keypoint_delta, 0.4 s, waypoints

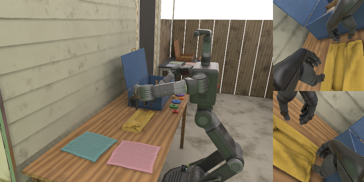R 107 711 1745, -2 100 1, -93 -3 36, 30, tips 15 25 124, 21 69 125, 4 69 125, -13 70 122, -28 72 109. L -2 682 1636, -3 100 4, 29 5 -95, 30, tips 15 -24 124, 21 -69 125, 4 -69 125, -13 -70 122, -28 -72 110. Base. Camera 1572, 0 31 95, 100 -1 0

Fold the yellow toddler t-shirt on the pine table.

R531505497512499501500502496t500501500i500500500m500500500r500500500l500499500 L520517606488498492526503487t500501500i500500500m500500500r500500500l500500500 B500500500
